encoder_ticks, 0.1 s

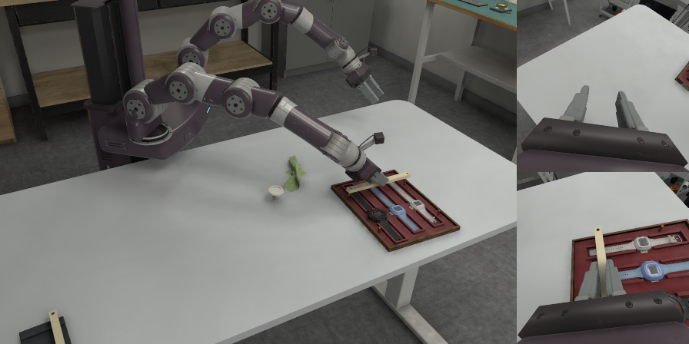R joints 6 60 23 33 -125 -39 -81, 750 -150 57, 60 45 -67, 61 -79 1, 15. L joints 14 44 14 69 -116 -22 -81, 705 279 113, 71 -16 -68, -21 -98 1, 50. Torso joints 558. Base. Camera 697 -1378 869, -20 80 -56, 97 25 1
2121,2733,2307,2425,629,1607,1126,15,2213,2545,2207,2832,730,1799,1125,50,558,0,0,2048

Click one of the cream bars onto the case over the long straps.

2116,2737,2315,2423,638,1617,1116,0,2213,2545,2208,2832,730,1799,1124,50,558,0,0,2048
